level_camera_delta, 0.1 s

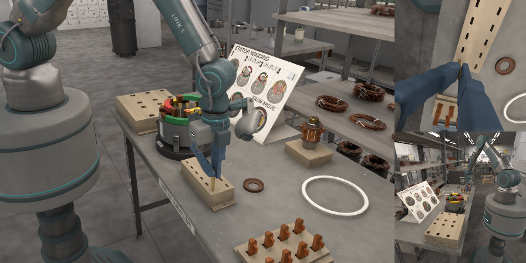R 43 463 665, 1 100 0, 88 -1 47, 3. Base. Camera 567, 0 46 89, 100 0 0

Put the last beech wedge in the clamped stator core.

R500496500500500500497 B500500500
